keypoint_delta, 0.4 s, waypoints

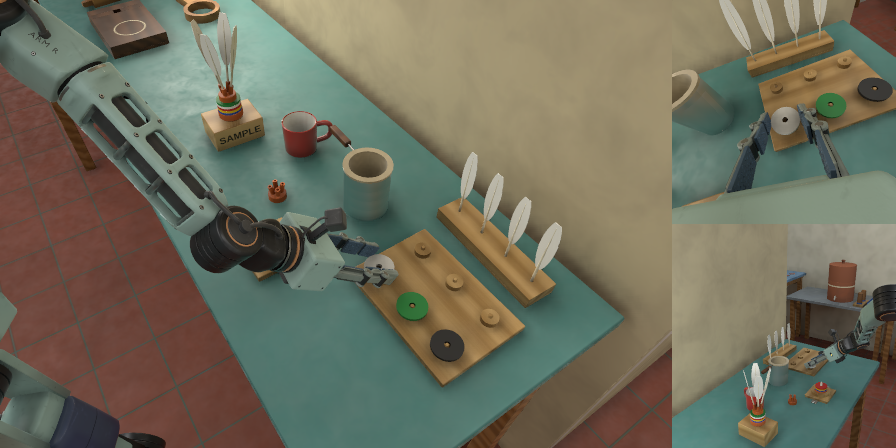R 61 640 474, 70 63 34, 45 -1 -89, 48. Base. Camera 693, 0 75 66, 100 0 0

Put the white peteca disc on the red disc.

R371457527462500526484501552 B500500500
